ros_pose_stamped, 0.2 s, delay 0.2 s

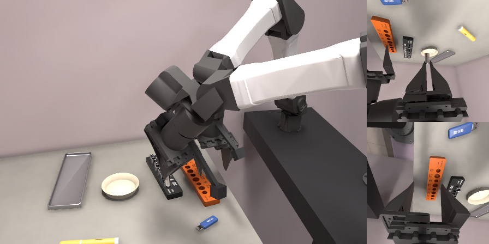R 348 -103 72, 2 -19 -98, 98 19 -1, 66. L 473 -1 144, 37 -52 -77, 82 58 0, 10. Camera 533 616 589, -13 -88 -46, -99 15 0
right_pose: {position: {x: 0.3479, y: -0.1029, z: 0.0721}, orientation: {x: 0.635, y: 0.767, z: -0.065, w: 0.069}}
right_gripper: {position: 0.0660}
left_pose: {position: {x: 0.4726, y: -0.0008, z: 0.1441}, orientation: {x: 0.431, y: 0.836, z: -0.157, w: 0.302}}
left_gripper: {position: 0.0097}

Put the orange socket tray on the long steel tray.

right_pose: {position: {x: 0.3577, y: -0.0741, z: 0.0473}, orientation: {x: 0.630, y: 0.772, z: -0.058, w: 0.067}}
left_pose: {position: {x: 0.4751, y: 0.0523, z: 0.1681}, orientation: {x: 0.361, y: 0.877, z: -0.116, w: 0.294}}
left_gripper: {position: 0.0000}
